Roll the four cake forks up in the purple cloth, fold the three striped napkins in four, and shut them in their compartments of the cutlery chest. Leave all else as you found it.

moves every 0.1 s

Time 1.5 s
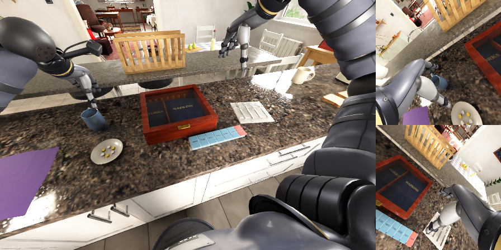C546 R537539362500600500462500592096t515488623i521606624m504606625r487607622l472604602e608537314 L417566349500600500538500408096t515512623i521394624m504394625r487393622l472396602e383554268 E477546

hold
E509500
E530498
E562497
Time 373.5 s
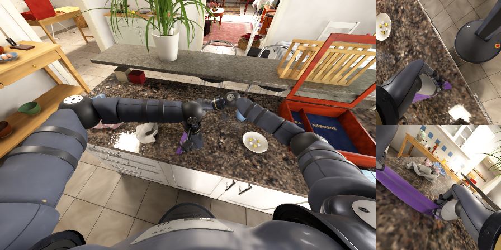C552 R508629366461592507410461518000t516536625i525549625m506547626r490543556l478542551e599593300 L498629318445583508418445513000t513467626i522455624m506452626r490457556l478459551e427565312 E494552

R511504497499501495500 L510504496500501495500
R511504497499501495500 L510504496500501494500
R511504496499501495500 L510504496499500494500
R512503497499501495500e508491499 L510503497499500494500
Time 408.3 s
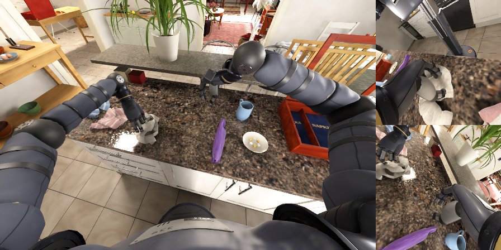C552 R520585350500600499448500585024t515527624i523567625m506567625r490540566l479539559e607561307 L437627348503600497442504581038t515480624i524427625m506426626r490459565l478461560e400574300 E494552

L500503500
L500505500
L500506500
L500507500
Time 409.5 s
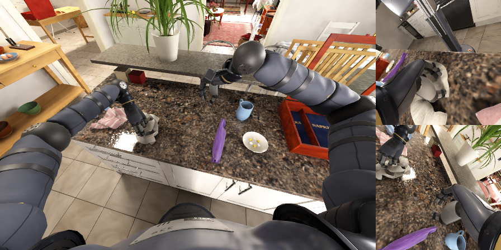C552 R520585350500600499448500585024t515527624i523567625m506567625r490540566l479539559e607561307 L437634348503600497442504581038t515480624i524427625m506426626r490459565l478461560e402577299 E494552

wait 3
L500501500
L500502500
L500503500
Lt500500501
hold
L500504500
hold
hold
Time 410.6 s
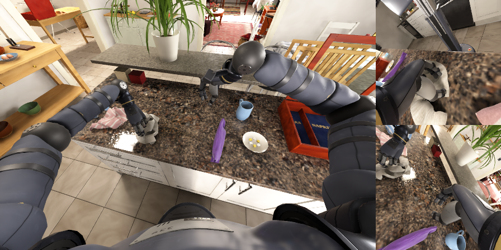C552 R520585350500600499448500585024t515527624i523567625m506567625r490540566l479539559e607561307 L437634349502600498442503581038t515479625i524427625m506426626r490459565l478461560e401577300 E494552

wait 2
Lt500495500i500505500m500506500
hold
Lt500494500i500505500m500506500
L500504499t500494500i500505500m500506500
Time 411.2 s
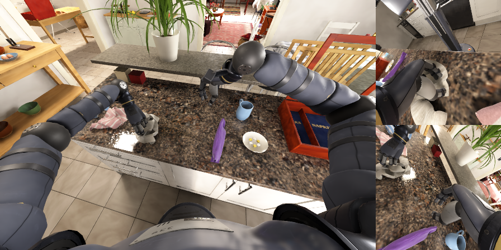C552 R520585350500600499448500585024t515527624i523567625m506567625r490540566l479539559e607561307 L437634349502600498442503581030t515477625i524432625m506432626r490459565l478461560e401577300 E494552

Lt500494500i500505500m500506500
Lt500494500i500505500m500506500
Lt500493500i500506500m500506500
Lt500493500i500506500m500506500
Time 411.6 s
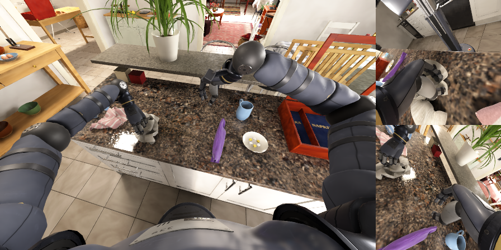C552 R520585350500600499448500585024t515527624i523567625m506567625r490540566l479539559e607561307 L437634349502600498442503581020t515473625i524438626m506439626r490459565l478461560e401577300 E494552

L501504499t500492500i500506500m500506500
Lt501491499i500506500m500506500
Lt501491499i500506500m500506500
L500504499t501491499i500506500m500506500
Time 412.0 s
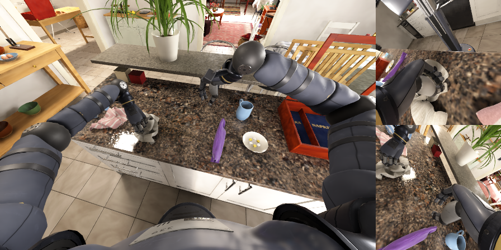C552 R520585350500600499448500585024t515527624i523567625m506567625r490540566l479539559e607561307 L437634349502600498442503581006t515467625i524445626m506446626r490459565l478461560e402577300 E494552

Li500506499m500506499
Lt500491499i500507498m500501499
Lt500492498i499503499m500504499
Lt501487496i498504499m499506498r500500499l501500498
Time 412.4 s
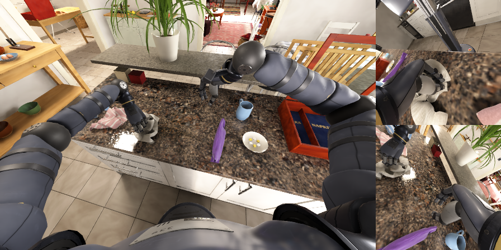C552 R520585350500600499448500585024t515527624i523567625m506567625r490540566l479539559e607561307 L437634349503600497442504581001t515465626i525450625m507448626r490459565l478461560e402577300 E494552

Lt501484495i498505498m499508497r500500497
Li498506498l501500497
L499505500r500500497
Lr500500497l501500498
Ll501500498
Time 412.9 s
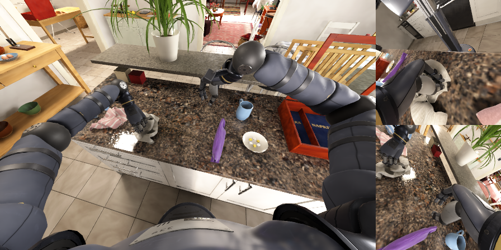C552 R520585350500600499448500585024t515527624i523567625m506567625r490540566l479539559e607561307 L437634349503600497442504581000t515465626i523450625m506449626r490459561l479461556e402577300 E494552

Lr500500497l500500498
Ll500500498
Lr500499497l500500498
Ll500499498
Lr500499498l500499498
hold
Lr499499499l500499499
Ll500499499
Lr500499499
Lr500499499
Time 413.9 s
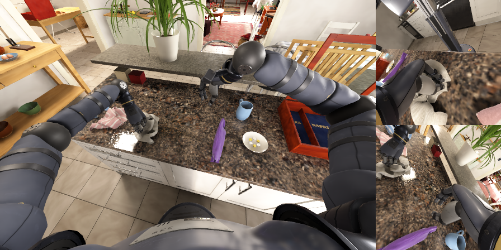C552 R520585350500600499448500585024t515527624i523567625m506567625r490540566l479539559e607561307 L437634349503600497442504581000t515465626i523450625m506449626r490457556l478459551e402577300 E494552

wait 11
Lt502478492i498509496m499510495r500500501l500500501
Lt503469486i496513494m498515492
Lt504467485i496514494
Lr500500499l501500499
L500504500i499515493
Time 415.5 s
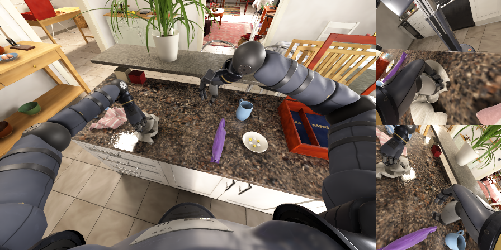C552 R520585350500600499448500585024t515527624i523567625m506567625r490540566l479539559e607561307 L437634349503600497442504581000t514464625i518450625m507451625r490457557l478458552e402577300 E494552

L500502500t504467485m497514492
L500501500
L499499500
L499497500i495514494
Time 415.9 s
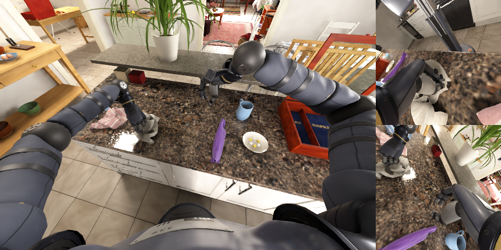C552 R520585350500600499448500585024t515527624i523567625m506567625r490540566l479539559e607561307 L437634348503600497442504581000t517463625i525450625m507452625r490458556l478459551e402577299 E494552

L500495500
L500493499r500499500
L500491499
L500489500
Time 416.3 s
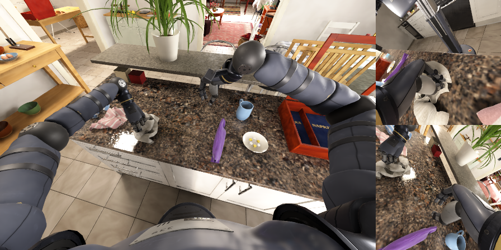C552 R520585350500600499448500585024t515527624i523567625m506567625r490540566l479539559e607561307 L437631348502600497442504581000t517463625i527452625m507452625r490457556l478459551e401576299 E494552

L500487500
L500485500
L500484500
L500490500
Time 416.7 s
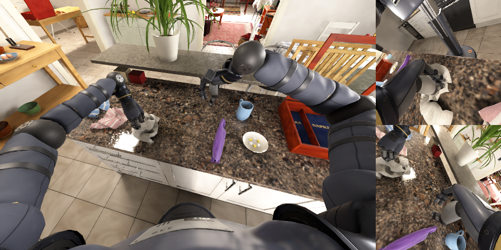C552 R520585350500600499448500585024t515527624i523567625m506567625r490540566l479539559e607561307 L437625349503600497442504581000t517463625i527452625m507452625r490457556l478459551e400574299 E494552

hold
hold
hold
hold
L501493501500498500500
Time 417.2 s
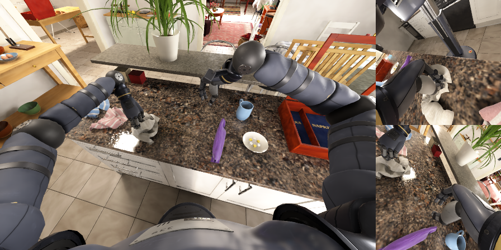C552 R520585350500600499448500585024t515527624i523567625m506567625r490540566l479539559e607561307 L437624349503600497442504581000t517463625i527452625m507452625r490457556l478459551e400574299 E494552

L502486503500496500500
L503478506500493500500
L504473507500490500500
L504470508500490500500
